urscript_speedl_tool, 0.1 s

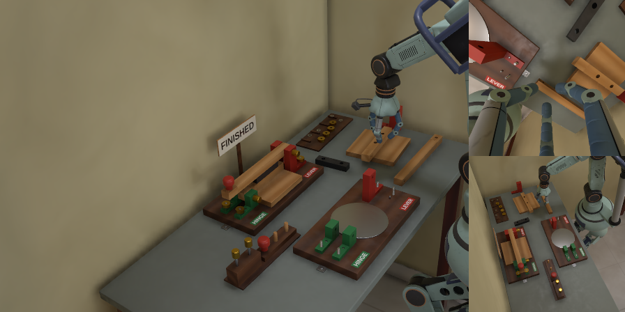R 389 972 1635, -2 100 3, 51 -2 86, 34, tips 0 -25 146, 22 12 147, -22 12 147. Base. Camera 1150, -5 52 85, 100 9 0

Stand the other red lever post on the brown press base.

speedl(in_tool([0.000, 0.000, 0.000, 0.00, 0.00, 0.00]), a=5)
rq_move(194)
set_thumb([0.000, 0.000, 0.000])
set_index([0.000, 0.000, 0.000])
set_middle([0.000, 0.000, 0.000])
set_base([-0.006, -0.157, 0.14])
